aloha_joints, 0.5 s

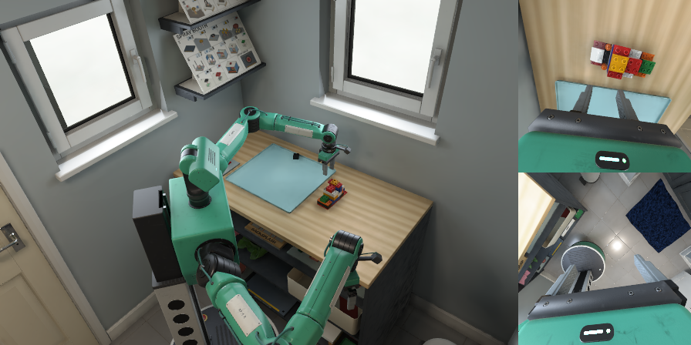R joints 133 71 -114 120 -70 98 -132, 447 -367 271, 0 0 -100, 0 -100 0, 110. L joints 103 51 -109 84 99 -83 -23, 660 382 134, 0 1 -100, -80 -59 0, 46. Torso joints 612. Base. Camera 123 -1094 1374, 11 78 -62, 98 -20 -8
[1.806, 0.896, -1.898, 1.460, 1.726, -1.446, -0.404, 0.41, 2.315, 1.247, -1.989, 2.102, -1.230, 1.708, -2.311, 1.00, 0.612, 0.000, 0.000, 0.000]

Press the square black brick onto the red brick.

[1.804, 1.078, -1.929, 1.414, 1.701, -1.439, -0.434, 0.41, 2.313, 1.246, -1.991, 2.102, -1.232, 1.705, -2.310, 1.00, 0.613, 0.000, 0.000, -0.001]
